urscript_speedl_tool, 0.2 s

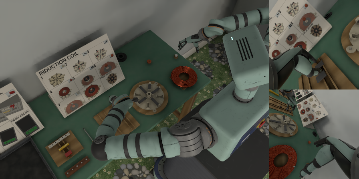R 296 994 887, 0 100 0, -96 0 26, 81, tips 13 -10 103, 20 89 104, 5 90 105. L -104 1161 629, 1 100 0, 65 0 -76, 12, tips 13 -22 104, 13 -57 105, 6 -36 62. Base. Camera 1960, 0 84 53, 100 0 0

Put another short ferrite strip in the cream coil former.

speedl(in_tool([0.000, 0.000, 0.000, 0.00, 0.00, 0.00]), a=5) # right
rq_move(0) # right
set_thumb([0.000, 0.000, 0.000]) # right
set_index([0.000, 0.000, 0.000]) # right
set_middle([0.000, 0.000, 0.000]) # right
speedl(in_tool([0.000, -0.026, 0.057, 0.00, 0.00, 0.00]), a=5) # left
rq_move(227) # left
set_thumb([0.000, 0.004, 0.000]) # left
set_index([-0.002, 0.000, 0.000]) # left
set_middle([-0.005, 0.000, -0.001]) # left
set_base([0.000, 0.000, 0.00])
